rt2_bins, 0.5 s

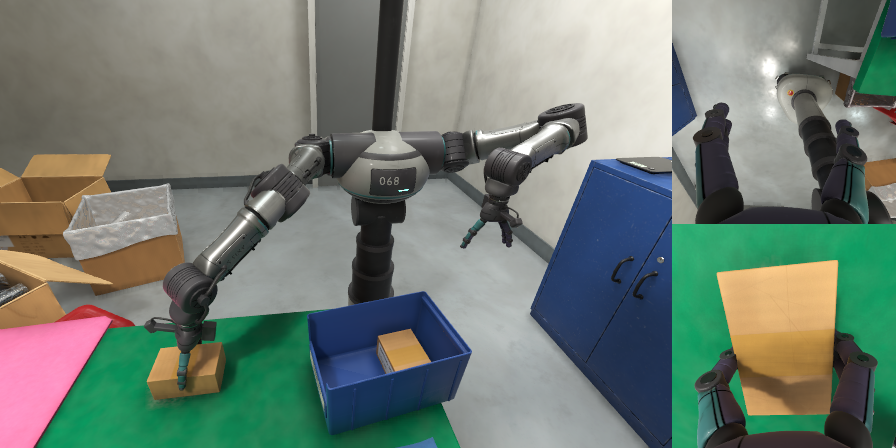R 400 -440 820, 5 -21 -98, -100 -1 -4, 64, tips 0 -38 97, 8 37 97, -8 37 97. L 270 170 950, 0 0 -100, 0 -100 0, 83, tips 0 50 96, 8 -49 97, -8 -49 97. Camera 808 -233 1322, -86 12 -49, 13 99 1

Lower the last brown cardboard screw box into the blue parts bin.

0 128 128 153 128 128 128 104 128 128 128 128 128 128 128 128 128 128 128 128 128 128 128 0 128 128 128 128 128 128 128 128 128
